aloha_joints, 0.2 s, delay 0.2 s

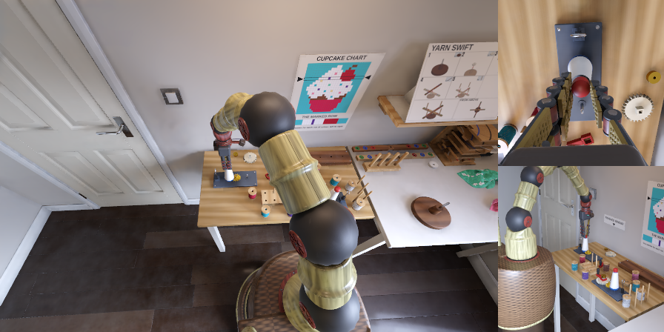R joints -20 30 27 79 0 43 -66, 639 222 159, 1 1 -100, 100 -7 1, 24. Torso joints 297. Base. Camera 47 185 977, 57 -7 -82, -12 -99 0
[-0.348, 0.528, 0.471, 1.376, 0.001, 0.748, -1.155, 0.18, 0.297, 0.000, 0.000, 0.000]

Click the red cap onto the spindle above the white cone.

[-0.347, 0.546, 0.479, 1.372, 0.002, 0.735, -1.157, 0.11, 0.296, 0.000, 0.000, 0.000]
